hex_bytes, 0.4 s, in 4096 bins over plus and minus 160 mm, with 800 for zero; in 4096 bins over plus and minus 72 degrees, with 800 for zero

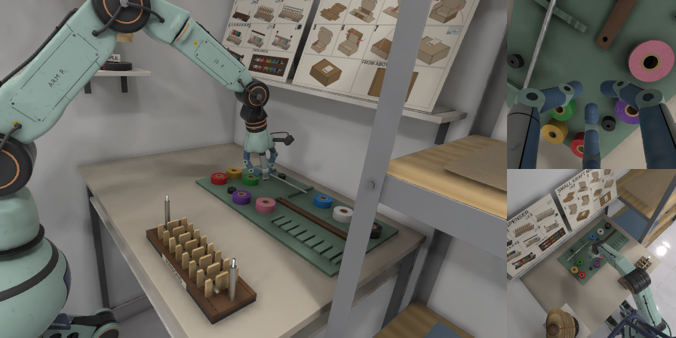R 59 360 866, 22 96 17, -74 28 -62, 24, tips 0 -20 147, 17 10 147, -17 10 146. Base. Camera 450, 3 37 93, 100 -8 0

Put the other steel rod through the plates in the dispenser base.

65347BA7C9297FF802D50800800800800800800800800800800800800
